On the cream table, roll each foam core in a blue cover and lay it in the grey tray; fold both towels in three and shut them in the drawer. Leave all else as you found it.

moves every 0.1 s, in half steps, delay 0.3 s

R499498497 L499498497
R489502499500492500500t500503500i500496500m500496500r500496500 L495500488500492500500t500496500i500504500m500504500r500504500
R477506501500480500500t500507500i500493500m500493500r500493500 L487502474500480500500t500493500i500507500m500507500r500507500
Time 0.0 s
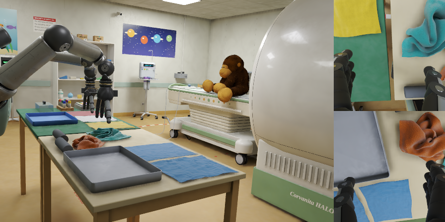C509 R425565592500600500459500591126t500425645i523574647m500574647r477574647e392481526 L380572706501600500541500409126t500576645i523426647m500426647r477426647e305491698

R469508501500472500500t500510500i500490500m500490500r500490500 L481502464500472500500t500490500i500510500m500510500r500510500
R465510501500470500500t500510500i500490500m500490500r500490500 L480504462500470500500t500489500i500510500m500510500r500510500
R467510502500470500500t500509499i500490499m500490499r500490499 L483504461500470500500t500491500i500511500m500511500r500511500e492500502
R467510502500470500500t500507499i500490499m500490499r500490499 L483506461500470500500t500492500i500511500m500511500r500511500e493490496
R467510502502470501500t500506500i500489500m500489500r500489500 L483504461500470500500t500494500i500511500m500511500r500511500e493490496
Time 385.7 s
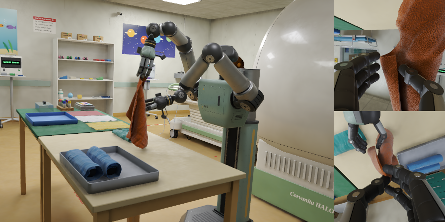C509 R464512627480597488529494405000t500492644i523498643m500510649r477496644e522466698 L463559640408531478523500403034t500527645i523474646m500475647r477475646e551482609

L500482500
L500480500
L500482500
L500484500
L500486500
L500498500
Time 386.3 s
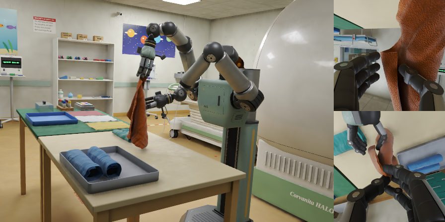C509 R464512627480597488529494405000t500492644i523498643m500510649r477496644e522466698 L462556640407531478523500403034t500527645i523474646m500475647r477475646e552480608

L500510500
L500516500
L499516502
L501516503e489508508
L502514501
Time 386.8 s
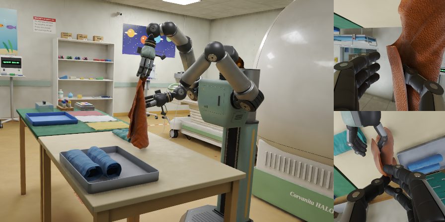C509 R464512627480597488529494405000t500492644i523498643m500510649r477496644e522466698 L462555639408531478523500403034t500527645i523474646m500475647r477475646e553480607

L502508501
L502502501
hold
hold
hold
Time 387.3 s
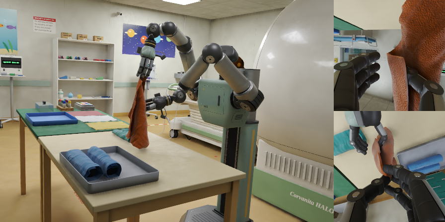C509 R464512627480597488529494405000t500492644i523498643m500510649r477496644e522466698 L462559639407531478523500403034t500527645i523474646m500475647r477475646e551482609

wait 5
Lt500497500i500503500m500504500r500502500
L503498502t500495500i500505500m500506500r500504500
Lt500495500
Lt500495500i500505500m500506499r500504500
Lt500495500i500505500m500506499r500504500
Lt500495500i500505500m500505500r500504500
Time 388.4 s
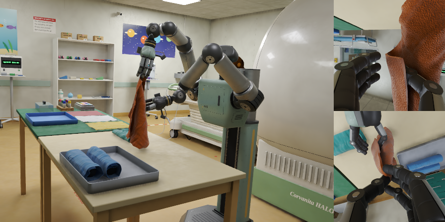C509 R464512627480597488529494405000t500492644i523498643m500510649r477496644e522466698 L462559639408531478523500403029t500525645i523477646m500478647r477476646e551482609

Lt500495500i500505500m500504500r500504500
Lt500495500i500505500m500504500r500504500
Lt500495500i500505500m500505500r500504500
Lt500495500i500505500m500505500r500504500
Lt500495500i500505500m500505500r500504500
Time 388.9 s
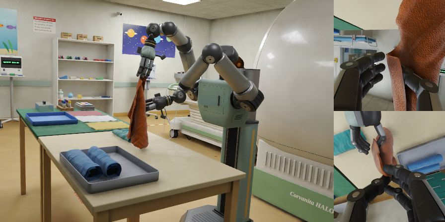C509 R464512627480597488529494405000t500492644i523498643m500510649r477496644e522466698 L462559639408531478523500403015t500518645i523484646m500485647r477482646e551482609

Lt500495500i500505500m500505500r500504500
Lt500495500i500505500m500505500r500504500
Lt500495500i500505500m500505500r500504500
Lt500494499i500505500m500507499r500504500
Lt500495499i500505500m500508499r500504500
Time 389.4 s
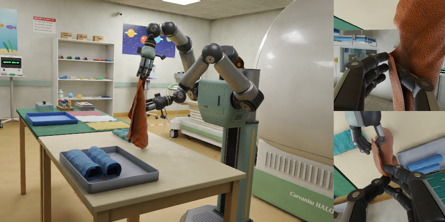C509 R464512627480597488529494405000t500492644i523498643m500510649r477496644e522466698 L462559639408531478523500403003t500512645i523491647m500491647r477487646e551482609

Lt500498499i500505500m500503499r500504501
Lm500503498r500504500
Lr500505500
Lr500506500
Lt500493497i500502499m500507498r500502499
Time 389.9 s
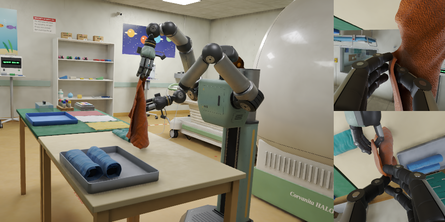C509 R464512627480597488529494405000t500492644i523498643m500510649r477496644e522466698 L462559639408531478523500403001t500511647i523498647m500492649r477493647e551482609

Lt500487494i500505497m500510496r500503497
Lt500482491i500508496m500513495r500505496
hold
Lr500503499
L504498500t500484492
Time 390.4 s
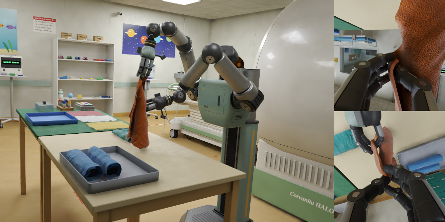C509 R464512627480597488529494405000t500492644i523498643m500510649r477496644e522466698 L462559639408531478523500403001t500510646i523501646m500492648r477499646e551482609

hold
L503498502
L505500503
hold
L504498500
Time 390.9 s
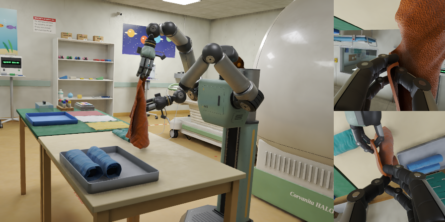C509 R464512627480597488529494405000t500492644i523498643m500510649r477496644e522466698 L462559639408531478523500403000t500508645i523507643m500491648r477502644e551482608

L504498500
hold
hold
hold
hold
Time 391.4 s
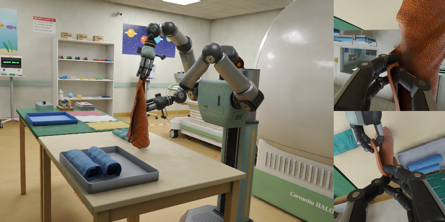C509 R464512627480597488529494405000t500492644i523498643m500510649r477496644e522466698 L463559639407531478523500403000t500508645i523507643m500491648r477502644e551482608

hold
hold
hold
hold
hold
hold
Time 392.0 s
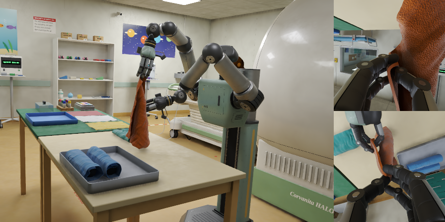C509 R464512627480597488529494405000t500492644i523498643m500510649r477496644e522466698 L463559639407531478523500403000t500508645i523507643m500491648r477502644e551482609

hold
hold
hold
R492500502495510497500 L516492504501502494500
R480502503490518494500 L528486507502506488500
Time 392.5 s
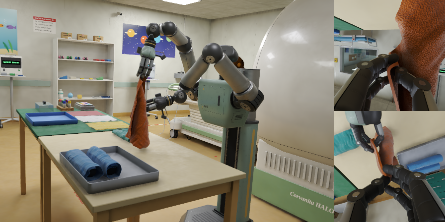C509 R464512627480597488529494405000t500492644i523498643m500510649r477496644e522466698 L463559639408531478523500403000t500508645i523507643m500491648r477502644e551482609

R477502503486520492500 L531484506503508483500
R477502503486522492500 L531484506503510483500
R481502505488522493500 L531482506503510483500
R485504506488520493500e472504526 L530482503504508484500e546488464
R489502508486520492500e472500535 L531482499503508483500
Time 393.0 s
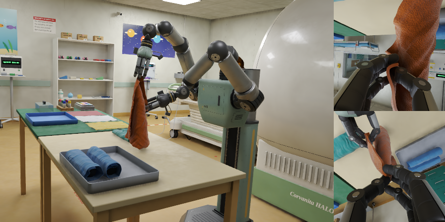C509 R460513627483597483517486402000t500493644i523498643m500510649r477496644e517467700 L468557640410540482519499402000t500508645i523507643m500491648r477503643e556479603

R491500511486520492500 L530480500503510483500
R496500511487516490500 L527480497500514484500
R498502512489514487500 L529480493495518484500
R498504512489512487500 L533480491494518485500
R499502513487512486500 L534478489494518485500
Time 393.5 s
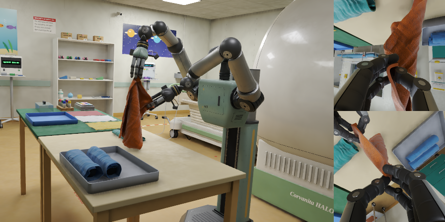C509 R456514628486596474497473404000t500493644i523498643m500510649r477496644e508467708 L476553640416554491510499400000t500508645i523507643m500491648r477503643e569476593

R501502514487512486500 L534478489494520485500
R500502516489512487500 L533476486494520485500
R503502515489512487500e471512539 L533476482495520484500
R504502514487512486500e475510545 L531476481495520484500
R504502514487512486500 L530476483494518485500
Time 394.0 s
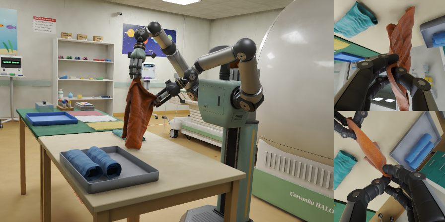C509 R456515631494593464481464409000t500493644i523498643m500510649r477496644e499470719 L484547637424565503491493401000t500508645i523507643m500490648r477503643e583477582

R505502516487512486500 L530476480494518485500
R505502516489512487500 L523476479495520484500e531502490
R504502514489512487500 L520476477495520484500
R505502512489510487500 L517476477492518486500
R507500513490510485500 L514478478491518488500
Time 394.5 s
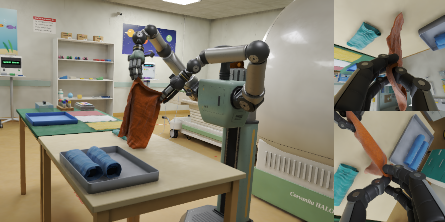C509 R456516634501589454466457416000t500493643i523498643m500510649r477496644e491474731 L493541632436576512472491404000t500507645i523507643m500490649r477503643e595480574

R508500514489508483500 L512476479487518490500
R510500515489506483500 L512476479484518491500
R513500514491506483500 L511478481483518493500
R516502516491506483500 L512478479483518493500
R518502517491506483500 L511478476483518493500
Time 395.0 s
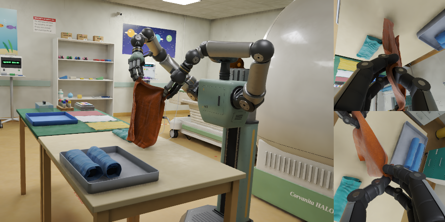C509 R458517637509583445452455424000t500493643i523498643m500510649r477496644e484481741 L497535625447584515454487412000t500507645i523507643m500490649r477503643e600478574

R520500518492506482500 L510476478483518493500
R523500517492506482500 L512476479482518495500
R524500518491506483500 L513476477482518495500
R527500517491504483500 L510476478485518494500
R529500518489504483500 L510476478483518493500
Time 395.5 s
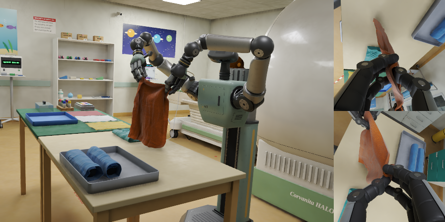C509 R463518641518576438441458431000t500493643i523498643m500511649r477496644e479489751 L499530619455589510438478424000t500507645i523507643m500490649r477503643e601474579

R529502518490506481500 L510476478483518493500e489486519
R530500519492506482500 L509476480483518493500e488488518
R531498518491506483500 L507478479483518493500
R531500518491506483500 L507478479484516496500
R521500512 L507484488490510497500
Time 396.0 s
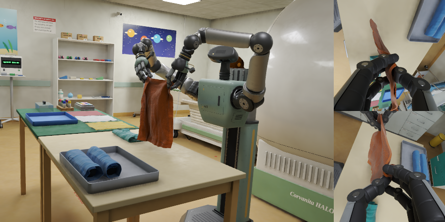C509 R470518645526566430431462438000t500493643i523498643m500511649r477496644e476500762 L502523613462592503425471440000t500507645i523507643m500490649r477503643e601469584

hold
hold
hold
hold
hold
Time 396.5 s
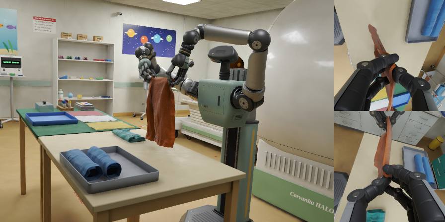C509 R475518648530560426426466442000t500493643i523498643m500511649r477496644e475507769 L503520609465594498419469451000t500507645i523507643m500490649r477503644e600466589

hold
R504498497
hold
R503498499
hold
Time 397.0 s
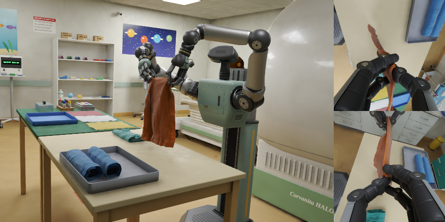C509 R475518648530560426426466442000t500493643i523498643m500511649r477496644e475507769 L503520609465594498419469451000t500507645i523507643m500490649r477502644e600466589

hold
hold
hold
hold
hold
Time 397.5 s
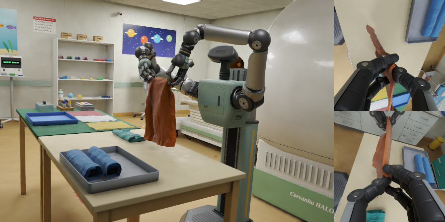C509 R475518648530560426426466442000t500493643i523498643m500511649r477496644e475506768 L503520609465594498419469451000t500507645i523507643m500490649r477503644e600466589

hold
hold
hold
hold
hold
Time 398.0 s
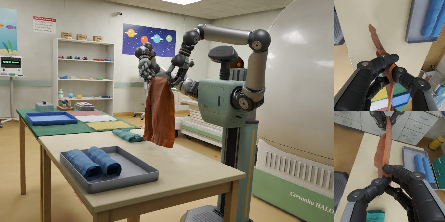C509 R475518648530560426426466442000t500493643i523498643m500511649r477496644e475506768 L503520609465594498419469451000t500507645i523507643m500490649r477503644e600466589

hold
hold
hold
hold
hold
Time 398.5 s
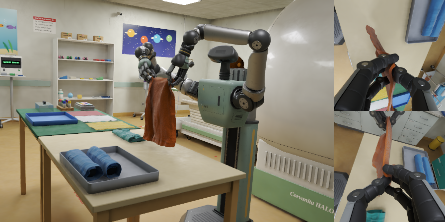C509 R475518648530560426426466442000t500493643i523498643m500511649r477496644e475506768 L503520609465594498419469451000t500507645i523507643m500490649r477503644e600466589

hold
hold
hold
hold
hold
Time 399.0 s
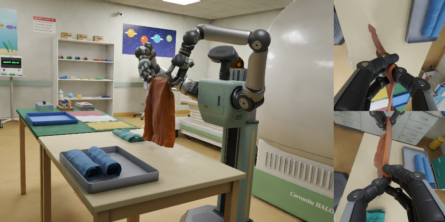C509 R475518648530560426426466442000t500493643i523498643m500511649r477496644e475506768 L503520609465594498419469451000t500507645i523507643m500490649r477503644e600466589

hold
hold
hold
hold
hold
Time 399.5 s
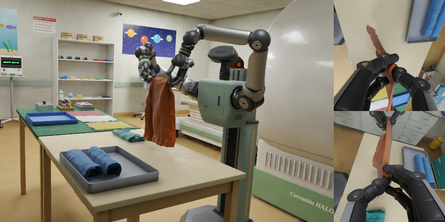C509 R475518648530560426426466442000t500493643i523498643m500511649r477496644e475506768 L503520609465594498419469451000t500507645i523507643m500490649r477503644e600466589

hold
hold
hold
hold
hold
hold
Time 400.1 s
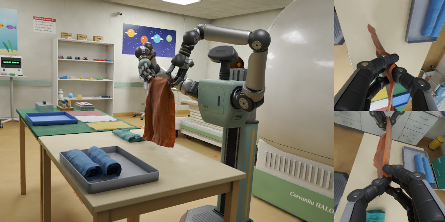C509 R475518648530560426426466442000t500493643i523498643m500511649r477496644e475506768 L503520609465594498419469451000t500507645i523507643m500490649r477503644e600466589

hold
hold
hold
hold
hold
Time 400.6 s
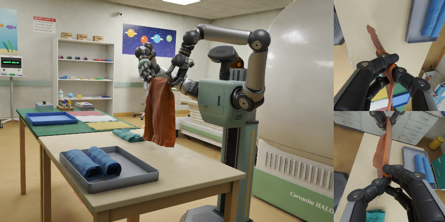C509 R475518648530560426426466442000t500493643i523498643m500511649r477496644e475506768 L503520609465594498419469451000t500507645i523507643m500490649r477503644e600466589

hold
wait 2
R520498504 L518500501
R536498509500498500500 L533500502499498497500
R544500511500496500500 L541498505497498496500
R543500510 L538500505
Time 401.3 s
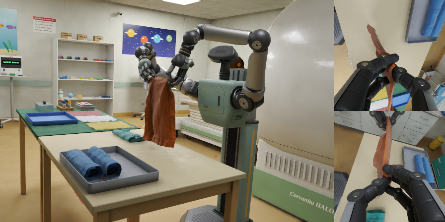C509 R475518648530560426426466442000t500493643i523498643m500511649r477496644e475506768 L503520609465594498419469451000t500507645i523507643m500490649r477503644e600466589

R541502509500498500500 L537502504497500496500
R537502507502498501500 L533502502
R535504508502496501500 L533502502497498496500
R535504508500496500500e504500509 L533504502497498496500
R532504509 L532504504497498496500
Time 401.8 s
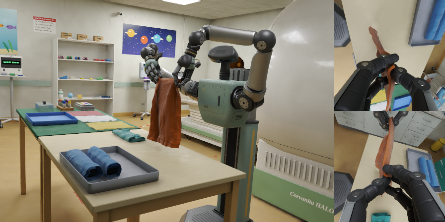C509 R485519650531560427427466441000t500493643i523498644m500511649r477496644e475508772 L512520610468595496418470450000t500507645i523507643m500490649r477502644e606466588

R532502509500498500500 L531504506
R532504509500496500500 L531504506500500496500e515500502
R530506508499496502500 L529506505503500495500e515500502
R528506507501496503500 L529506505502500497500e514504496
R530506508501496503500 L531508506502500497500
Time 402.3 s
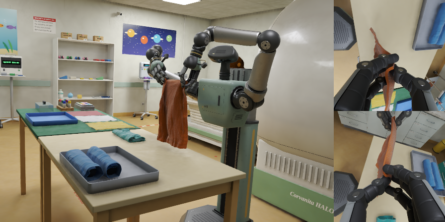C509 R494520652533561428429466439000t500493643i523498644m500511649r477496644e476509774 L520522611470595494418471450000t500507645i523507643m500490649r477502644e611466587

R530508508499496502500 L529508505502500497500
R526510507 L527510506502500497500
R520510504499498502500 L522510505502500497500
R517512503499496502500 L517512503503500495500
R507512499 L508512498503500495500
